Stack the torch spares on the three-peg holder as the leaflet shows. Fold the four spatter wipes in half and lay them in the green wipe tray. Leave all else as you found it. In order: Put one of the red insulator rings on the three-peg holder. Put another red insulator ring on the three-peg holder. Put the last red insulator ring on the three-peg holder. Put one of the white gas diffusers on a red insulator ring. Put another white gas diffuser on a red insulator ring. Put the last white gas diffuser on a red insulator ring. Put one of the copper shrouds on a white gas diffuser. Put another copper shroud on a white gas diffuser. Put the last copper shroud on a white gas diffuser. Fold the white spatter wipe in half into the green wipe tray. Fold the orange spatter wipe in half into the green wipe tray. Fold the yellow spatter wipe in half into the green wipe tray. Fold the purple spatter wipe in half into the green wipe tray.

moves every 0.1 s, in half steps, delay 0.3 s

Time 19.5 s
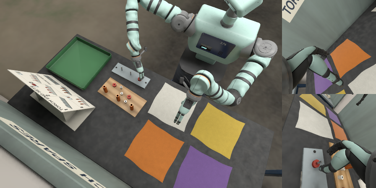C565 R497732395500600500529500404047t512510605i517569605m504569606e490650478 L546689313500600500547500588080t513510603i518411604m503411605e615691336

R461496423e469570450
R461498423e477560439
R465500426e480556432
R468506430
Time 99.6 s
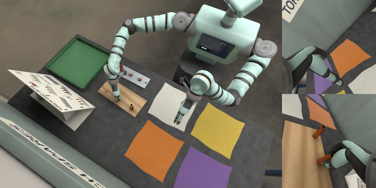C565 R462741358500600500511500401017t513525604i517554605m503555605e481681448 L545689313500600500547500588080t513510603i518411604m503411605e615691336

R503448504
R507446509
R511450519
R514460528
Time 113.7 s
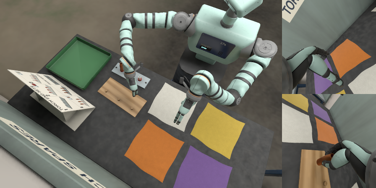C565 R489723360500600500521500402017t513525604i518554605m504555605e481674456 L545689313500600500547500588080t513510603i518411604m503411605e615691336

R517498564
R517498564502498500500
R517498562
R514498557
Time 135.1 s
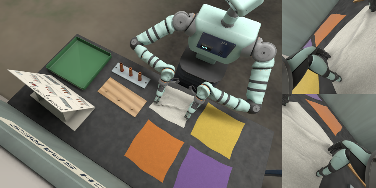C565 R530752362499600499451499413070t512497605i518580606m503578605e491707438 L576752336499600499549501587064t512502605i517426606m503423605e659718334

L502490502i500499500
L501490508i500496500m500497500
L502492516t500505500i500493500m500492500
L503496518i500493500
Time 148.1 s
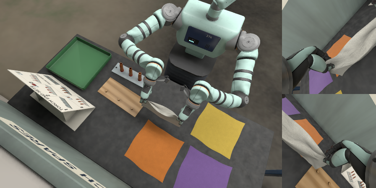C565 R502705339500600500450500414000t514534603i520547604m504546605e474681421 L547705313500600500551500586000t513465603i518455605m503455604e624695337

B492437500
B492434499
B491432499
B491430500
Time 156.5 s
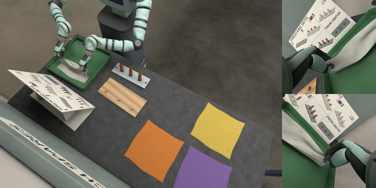C565 R357740435489598481451478416000t514534603i520547604m504546605e340705530 L401739409489597481549522584000t513465604i518455605m503455604e491713445

R511518519493500505500 L510518517493500505500
R508514515494500503500 L508514515494500503500
R508510511494500503500 L506510513494500503500
R505508507496500503500 L505506509
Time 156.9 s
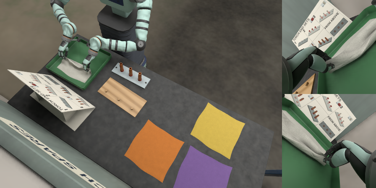C565 R359744439485596475452471418000t514534603i520547604m504546605e340709535 L404744412485596475548529583000t513465604i518455605m503455604e496719448

R505502505 L505502505498500500500
R503500504498500500500
L502498502
hold
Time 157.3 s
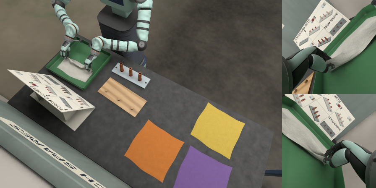C565 R360748441483594471452466419000t514534603i520547604m504546605e341712538 L405747415483594471548534581000t513465604i518455605m503455604e498721450

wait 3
R502496502
hold
hold
R503498506 L503498506
R505498509t501513494i497492496m500498498 L505498509t502485493i499510495m501500499
R508498513502500500500t500494500i498507500m500511500 L508500513t500505500i500492500m501488502
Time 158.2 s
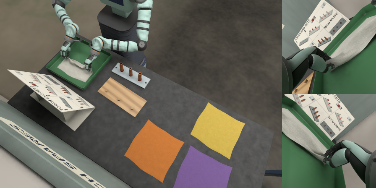C565 R361748441483594470452466419000t514534603i520547604m504546605e341713538 L405748415483594471548534581000t513465604i518455605m503455604e499722451

R510500515504500499500t499479502i499519501m500516501 L510500515502500500500t500521501i500480500m501482501
R508500513508500497500t500475502i500522501m500520501 L510498513508500497500t500525501i500477500m500479501
R505498509511500494500i500517501m500515501 L507498509511500494500t500522501i500481500m500485500
R505496507511500492500t500490500i500507500m500508500 L505498507513500492500t500511500i500491500m500492500
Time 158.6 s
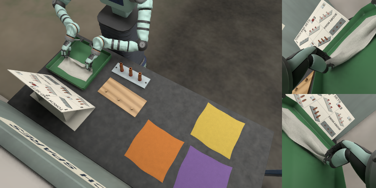C565 R362748443483594471452467419005t513533602i518549604m504551604e341713539 L406748417483594471548534581002t513466603i518453605m503449605e500722451

R505498507513500492500t500497500 L503498508513500492500i500498500m500498500
R505498507513500492500 L503498508513500492500
R505496507513500492500 L505498509513500492500e491492493
R505496507513500492500 L507496509513500492500t500499500
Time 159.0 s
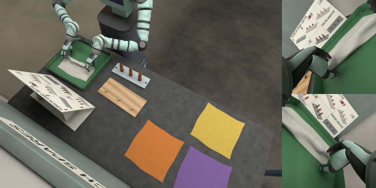C565 R363749445488597479451475416046t513510605i518569605m504568605e341713539 L408748419488597479549524584045t513490605i518431605m503432605e499723452

R505498507513500494500 L507496507513500492500
R507498507513500494500 L505498507513500494500
R505496507511500492500 L503498508511500494500
R505496507509500493500e497488490 L503496506509500493500
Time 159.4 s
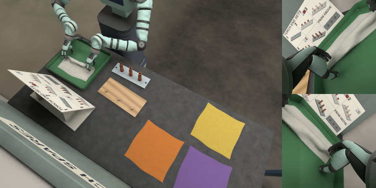C565 R364749447494599489450487414046t513510605i518568605m504568605e340711537 L409749421494599489550513586045t513490604i518432605m503432605e498722451

R503498508509500495500 L505496505507500495500
R503498506508500497500 L505498505506500497500
L503498504504500497500
hold
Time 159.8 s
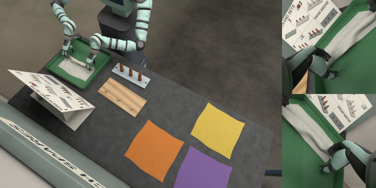C565 R365749449499600497450497414046t513510605i518568605m504568605e340710536 L410749422499600497550503586045t513489604i518432605m503432605e495721450

hold
R500498500504500497500 L502498502504500499500
R500498500506500497500 L502498502506500497500
R500500498508500497500 L500496500507500495500
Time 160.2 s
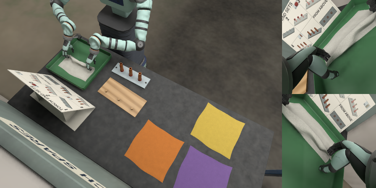C565 R365749449500600500450499414046t513510605i518568605m504568605e340709535 L410749423500600500550500586045t513489604i518432605m503432605e495721450

R500502498509500495500 L500496500509500495500
R500500498509500495500 L500498500509500495500
R500500498509500495500 L500498500509500495500
R502500498507500495500 L502496500507500495500
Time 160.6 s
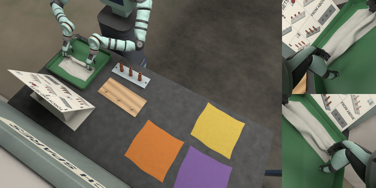C565 R365750449502600505450505414046t513510605i518568605m504568605e340708534 L410749423503600505550495586045t513489604i518432605m503432605e494720450

R502500500506500497500 L502498500506500497500
R500500500
Ri499500500
hold
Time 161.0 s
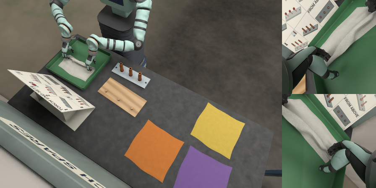C565 R365750448506599511450512414045t513510605i518568605m504568605e341707531 L410749423507599511550487586045t513489604i518432605m503432605e491719449

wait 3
Rm500502501
hold
hold
R503502504 L503496504
R503502506i500501500 L503496506
R505500509i501501500 L505496509
R506500513m500502500 L508498513
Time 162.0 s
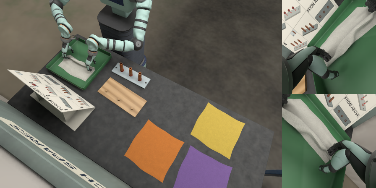C565 R365750448506599512450513414045t513510605i517568605m504567605e341707531 L410749423507599512550486585045t513489604i518432605m503432605e491719449

R508502515 L508498513
R508500515 L508496515
R508500515 L510496515
R508500515i500499501m499500501 L508498513
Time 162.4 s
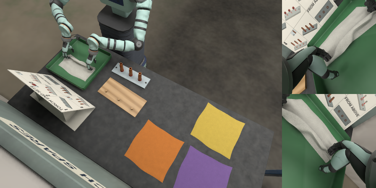C565 R366750450506599511450513414047t513510605i518569605m504569605e340707531 L411749425507599512550487586045t513489604i518432605m503432605e492720450

R508500515 L508498513
R508500513m500499501 L508498513
R505500509i499498500m500499500 L506498511
R503502508m500499500 L505498507
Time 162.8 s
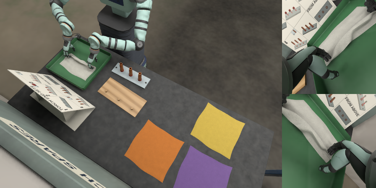C565 R367750452506599511450513414047t513510605i518570606m503570605e340708533 L413749427507599512550487586045t513489604i518432605m503432605e493721451

R503502506i499498499m500499500 L503496504
R503500504i500498499
hold
hold
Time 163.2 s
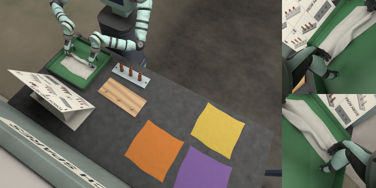C565 R368750454506599511450513414046t513510605i517568606m503568605e340708534 L414749429507599512550487586045t513489604i518432605m503432605e495722451

R503492504 L503490504
R503482506 L503480504
R503474506i500501500 L503472504
R503470506 L503470506
R503472506 L505472505
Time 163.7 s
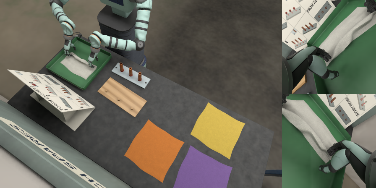C565 R368750454506599512450513414045t513510605i518567605m503568605e339708534 L414749429507599512550486585045t513489604i518432605m503432605e495722451

R505478503 L503478506
R502486502 L503486504
hold
R502496502
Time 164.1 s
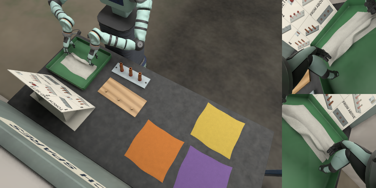C565 R369744455506599512450513414045t513510605i518568605m503568606e338705534 L414742430507599512550487585045t513489604i518432605m503432605e494721450

hold
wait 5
R500498498 L497498496
R497498494 L495500491
R494498487 L490500483
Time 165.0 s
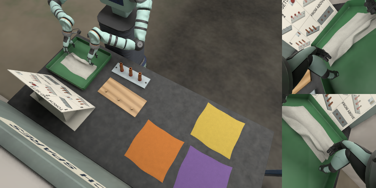C565 R369743455506599512450513414045t513510605i518568605m503568606e338705533 L414742430507599512550486585045t513489604i518432605m503432605e493720450

R491500481 L482502476
R491500477 L480504471
R490500475 L479502467
R488502475 L479502467
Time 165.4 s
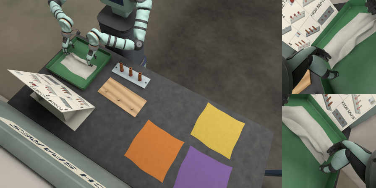C565 R368743453506599512450514414045t513510605i518568605m503568606e338704532 L413742428507599512550486585045t513489604i518432605m503432605e492719450

R491504477 L477504467
R493508483 L480508471
R495514491 L484510476
R497518496 L490518485
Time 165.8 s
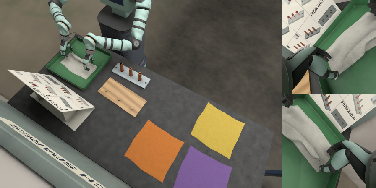C565 R365744447507599512450514415045t513510605i518568605m503568606e340704529 L407744420507599512550486585045t513489604i518432605m503432605e487716448

R502520500 L495524497
R502516502 L500520502
R502508502 L502512502
L502504502
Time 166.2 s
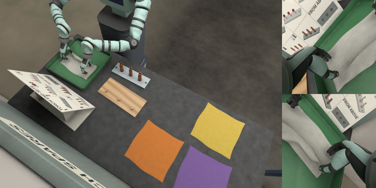C565 R363748444506599512450514414045t513510605i518568605m503568606e341705528 L403748415507599512550486585045t513489604i518432605m503432605e484714447

L502502502
hold
Rm501501500
hold
